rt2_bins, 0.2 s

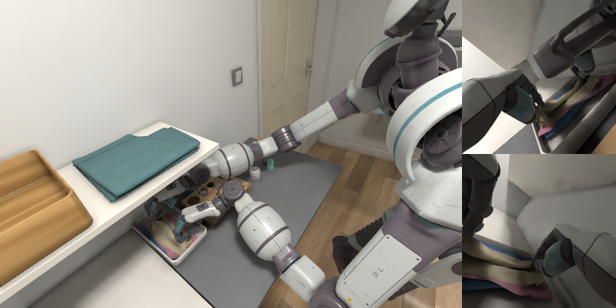R 882 131 57, 41 41 -81, 58 57 58, 0, tips 21 54 151, 29 67 153, 6 67 153. L 724 196 60, 41 41 -82, -58 -58 -58, 0, tips 21 -54 150, 30 -67 153, 5 -68 153. Base. Camera 356 604 755, 27 -78 -57, -96 -27 -9

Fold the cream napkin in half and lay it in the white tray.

0 126 123 125 124 131 128 255 128 128 128 128 128 128 128 128 128 126 123 125 124 132 128 254 128 128 128 128 128 128 128 128 128 128 128 128
